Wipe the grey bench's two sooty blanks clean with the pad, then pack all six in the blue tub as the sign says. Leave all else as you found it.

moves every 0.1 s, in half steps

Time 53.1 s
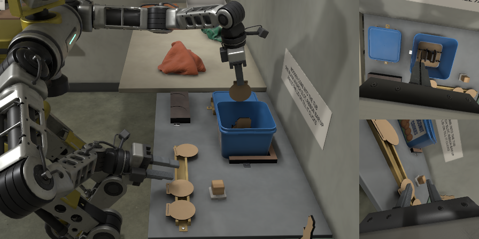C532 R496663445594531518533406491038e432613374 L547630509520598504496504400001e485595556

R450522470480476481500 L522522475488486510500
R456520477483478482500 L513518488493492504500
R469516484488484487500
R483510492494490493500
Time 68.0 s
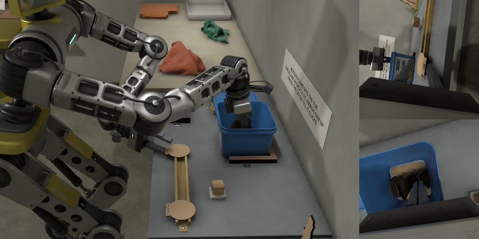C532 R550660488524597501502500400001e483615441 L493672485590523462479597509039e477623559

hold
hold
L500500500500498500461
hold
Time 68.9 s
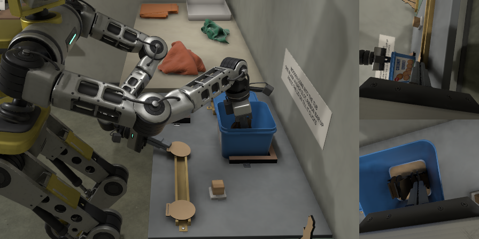C532 R550661488524597501502500400001e482615441 L493672485590523462479597509001e477623558

R500500500500500500507
hold
hold
R500492500
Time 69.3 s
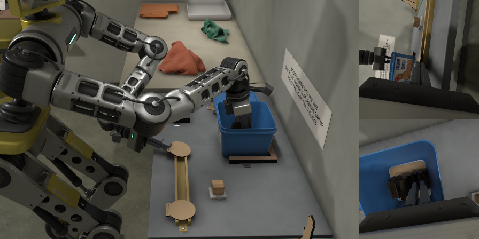C532 R550661488524597501502500400007e482615441 L493672485590523462479597509001e477623558

R500478500
R500456500
R500438500
R493432491496496495500
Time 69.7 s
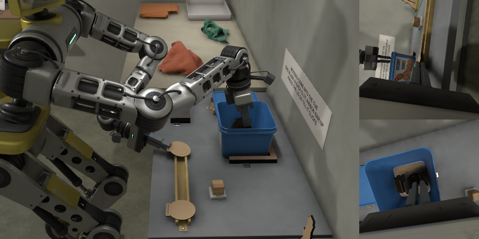C532 R550651488525597501502500400007e484612440 L493672485590523462479597509001e477623558

R482442472489486489500
R471460456483478484500 L499492498
R466478451480474481500 L499476498
R463490450480474481530 L505462503495496504500
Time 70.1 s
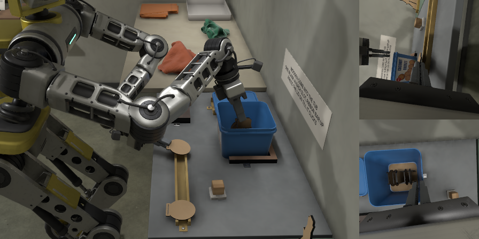C532 R544643479538592494517487402012e482611428 L493668485590523462479597509001e478622559

R463494448480474481500 L513452511488488508500
R461496449480474481500 L521450515483480513500
R461500451480476481500 L525456516480474518500
R461506451480476481500 L528458517478472519500
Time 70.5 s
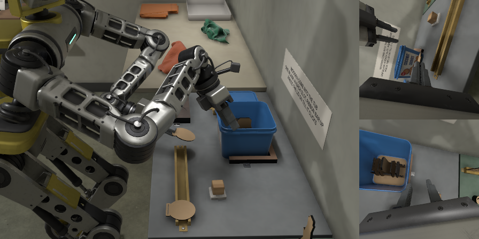C532 R535643468553584489531469410037e477613413 L497658488592529473468594492001e479619562

R461512451480474481500 L528460519478474519500
R462516452480474481500 L530460519480474518500
R462520454480474481500 L531458521480472518500
R462522454480476481500 L531456521478472519500
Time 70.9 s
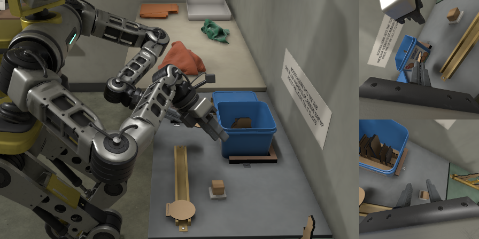C532 R527646458567574489542451424037e467614398 L504649492591538487459586470001e479618566

R463524456480476481500 L531456521479474520500
R463524456480474481500 L530456519481474520500
R463526456480474481500 L532458518481474520500
R461524457480474481500 L532460518481474520500
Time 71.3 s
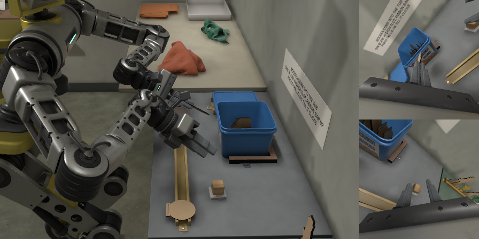C532 R519651449579562493546434441037e454613386 L510640496586551497455574450001e479616568

R462524459480474481500 L534462518481474520500
R462522459480476481500 L534466518481472520500
R460522459480476481500 L536470519481472520500e508478500
R458520460480474481500 L540474518479474520500e509470504
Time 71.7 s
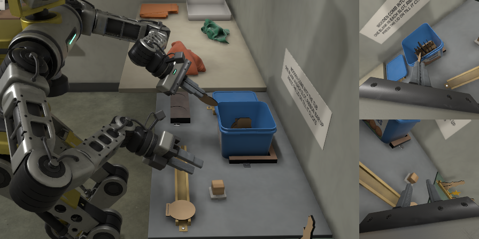C532 R510656440587549500545420460037e439610376 L518633500577564505457558431001e480613568

R458520460480474479500 L542478517479474520500
R458520460480474479500 L544484517481474520500
R456520460480474481500 L546486516480474518500
R454520461480474481500 L549486518478474519500
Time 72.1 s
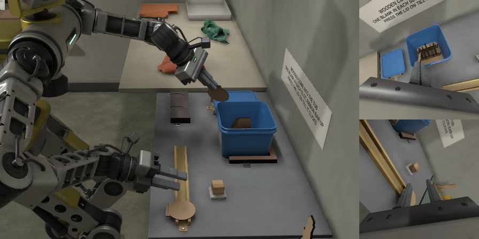C532 R500661431592537511538410481037e425603370 L528630504565576508464540415001e481610568

R454522463480474479500 L549488518478474519500
R454522463480474479500 L548492516480474518500
R454522463480474481500 L547496514480474518500
R460520469483478484500 L546500514478472519500
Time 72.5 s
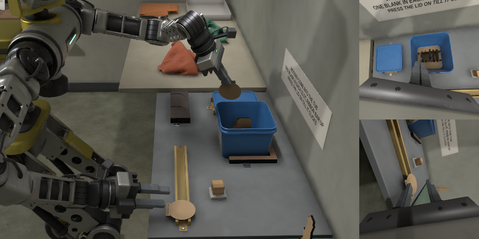C532 R492665424594527522528404499037e417597369 L537628507554584507476524406001e482608565

R472516481488484487500 L546504514478472519500
R485510492493490491500 L543510513480474518500
R495502497 L543516513480474518500
L534520511481478516500
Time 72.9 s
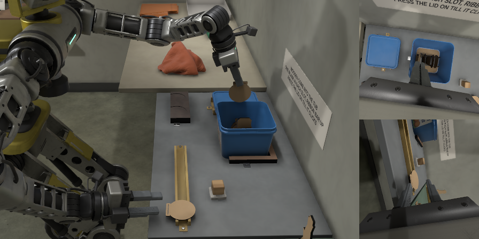C532 R488667421593522529521403506037e416597368 L547631510538592502496504400001e483607561

L525520508488484510500
R500500500 L511516503495492504500
L504506501498496501500
hold
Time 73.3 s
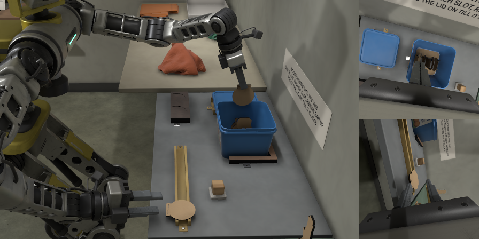C532 R488667421593522528521403506037e416597368 L550634511535594501501500400001e483607559

L500500500500500500500
hold
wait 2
R506516500 L502542499
R511530501 L501582498
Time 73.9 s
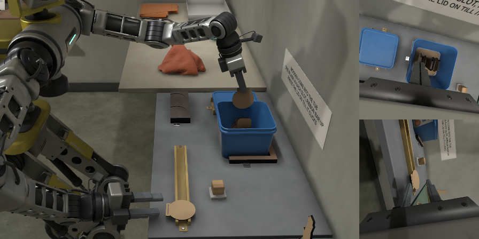C532 R488668421593522528521403507037e417598369 L550636511535594500501500400001e483608559

R518524505 L502596499501500502500
R521508507 L502580499
R524502506 L500560500
R525500508 L499542498
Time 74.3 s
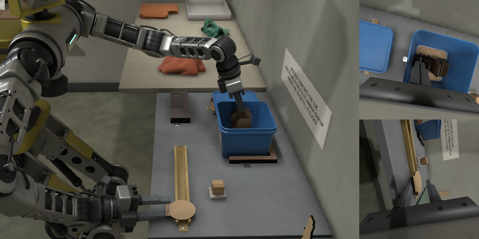C532 R493672423593522529521402506037e420602369 L550655510534594501501500400001e480617559

R516500506 L500532500
R507500502500500500463 L498530501
L500524500
R502500499 L500518500
